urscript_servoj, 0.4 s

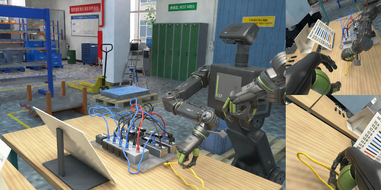R joints 69 -10 -90 81 28 -90 91, 460 167 86, 6 0 -100, 100 1 6, 0, tips 17 36 107, 19 51 108, 7 45 63, -10 43 56, -22 42 51. L joints 79 76 -49 94 118 -93 -19, 403 352 352, -18 -15 -97, -65 76 0, 34, tips 15 -23 124, 24 -71 125, 6 -71 125, -10 -41 66, -21 -39 60. Torso joints 455. Base. Camera 1087 925 612, -47 -85 -23, -88 47 3
servoj([1.2000, -0.1699, -1.5734, 1.4203, 0.4897, -1.5765, 1.5800]) # right
rq_move(255) # right
set_thumb([0.017, 0.036, 0.107]) # right
set_index([0.019, 0.051, 0.108]) # right
set_middle([0.007, 0.045, 0.063]) # right
set_ring([-0.010, 0.043, 0.056]) # right
set_little([-0.022, 0.042, 0.051]) # right
servoj([1.3824, 1.3262, -0.8483, 1.6470, 2.0611, -1.6157, -0.3301]) # left
rq_move(166) # left
set_thumb([0.015, -0.023, 0.124]) # left
set_index([0.024, -0.071, 0.125]) # left
set_middle([0.006, -0.071, 0.125]) # left
set_ring([-0.010, -0.041, 0.066]) # left
set_little([-0.021, -0.039, 0.060]) # left
set_torso([0.455])
set_base([0.000, 0.000, 0.0000])

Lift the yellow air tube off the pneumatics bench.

servoj([1.2273, -0.1516, -1.5392, 1.4689, 0.5144, -1.6144, 1.5585]) # right
set_thumb([0.018, 0.043, 0.103]) # right
set_index([0.020, 0.044, 0.104]) # right
set_little([-0.021, 0.041, 0.051]) # right
servoj([1.3829, 1.3260, -0.8483, 1.6481, 2.0608, -1.6156, -0.3289]) # left
set_base([0.000, 0.000, 0.0003])
